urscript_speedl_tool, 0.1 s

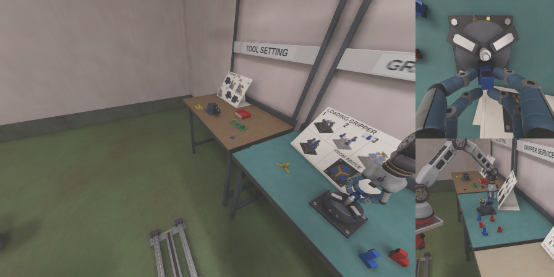R 597 501 306, -3 100 7, -44 -7 90, 22, tips 18 -19 146, 18 19 146, -18 11 144, -18 -11 144. Base. Camera 609, 0 60 80, 100 0 0

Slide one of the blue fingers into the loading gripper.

speedl(in_tool([0.000, 0.000, 0.000, 0.00, 0.00, 0.00]), a=5)
rq_move(192)
set_thumb([0.000, 0.012, -0.005])
set_index([0.000, -0.012, -0.004])
set_middle([0.000, 0.000, 0.000])
set_ring([0.000, 0.000, 0.000])
set_base([0.000, 0.000, 0.00])
